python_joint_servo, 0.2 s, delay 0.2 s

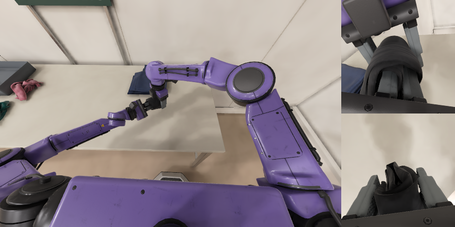R joints 111 -9 55 64 -29 -81 -47, 525 83 968, 0 0 -100, -78 -63 0, 58. L joints 31 68 122 123 -165 0 -165, 503 108 983, 62 -77 -17, -73 -47 -49, 10. Torso joints 782. Base. Head 3 57. Camera 120 4 1485, 54 3 -84, 5 -100 0
right.servo_j([1.934, -0.155, 0.963, 1.116, -0.508, -1.413, -0.817])
right.gripper.move(0.058)
left.servo_j([0.536, 1.191, 2.122, 2.141, -2.876, 0.001, -2.885])
left.gripper.move(0.010)
torso.move(0.782)
base.move(0.000, 0.000, 0.000)
head.move(0.051, 0.999)

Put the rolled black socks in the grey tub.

right.servo_j([1.931, -0.156, 0.964, 1.112, -0.508, -1.415, -0.818])
right.gripper.move(0.052)
left.servo_j([0.536, 1.190, 2.122, 2.141, -2.878, 0.001, -2.887])
left.gripper.move(0.005)
